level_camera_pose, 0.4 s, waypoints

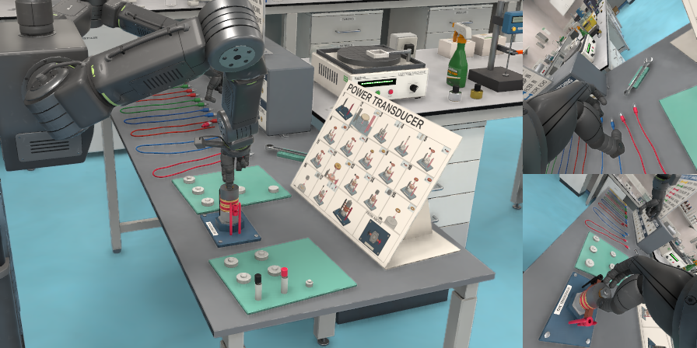R -61 629 1353, 0 100 2, -9 -2 100, 26, tips 13 20 105, 20 59 105, 5 59 105, -8 34 55, -18 32 50. L -95 571 1741, 0 100 -1, -75 -1 -66, 32, tips 12 -9 91, 13 -70 91, 6 -37 62, -8 -34 55, -18 -33 50. Base. Camera 753, 1 41 91, 100 -2 0
R485657588500600502491498600026t500500500i500500500m500500500r500500500l500500500 L476643685500600499425499434032t500500500i500500500m500500500r500500500l500500500 B500500500

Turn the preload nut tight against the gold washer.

R485657589500600501456499590026 L476643685500600500425500434032
